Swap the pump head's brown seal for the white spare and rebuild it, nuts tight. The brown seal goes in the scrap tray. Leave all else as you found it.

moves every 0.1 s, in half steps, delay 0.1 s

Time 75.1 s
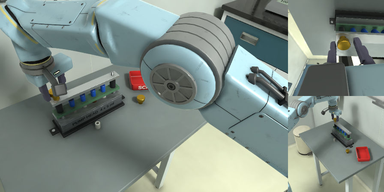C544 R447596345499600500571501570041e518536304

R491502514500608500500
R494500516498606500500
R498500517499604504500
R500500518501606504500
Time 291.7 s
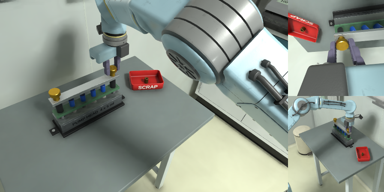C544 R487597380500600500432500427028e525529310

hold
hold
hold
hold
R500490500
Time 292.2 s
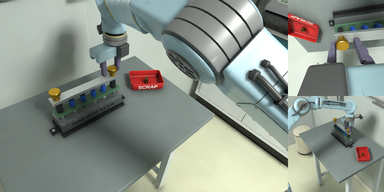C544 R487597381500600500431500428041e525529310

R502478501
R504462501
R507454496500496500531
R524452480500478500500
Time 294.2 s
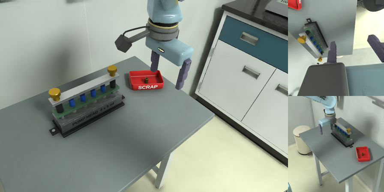C544 R515574352500600500568500426072e555486291

hold
hold
hold
hold
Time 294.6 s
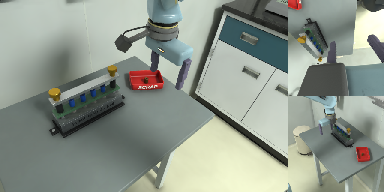C544 R515574352500600500568500426072e555486291

hold
hold
hold
hold
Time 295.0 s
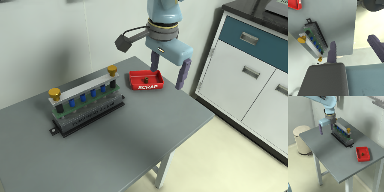C544 R515574352500600500568500426072e555486291

done
